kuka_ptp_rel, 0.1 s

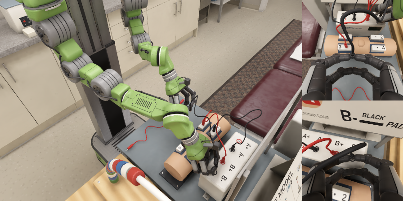R joints -8 19 54 26 27 -76 103, 743 -84 872, 53 16 -83, 26 -96 -2, 6, tips 18 -11 130, 18 11 131, -18 6 131, -18 -5 131. L joints -26 -40 86 68 14 -96 144, 530 50 919, 60 0 -80, 0 -100 0, 6, tips 19 10 130, 18 -12 131, -18 -5 131, -18 6 132. Torso joints 666. Base. Camera 870 -447 1566, -54 47 -70, 71 70 -7

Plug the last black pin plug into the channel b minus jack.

R: PTP_REL {A1 0.04, A2 0.18, A3 -0.35, A4 -0.10, A5 -0.08, A6 0.33, A7 -0.19}
R: GRIP(0.0)
L: GRIP(0.0)
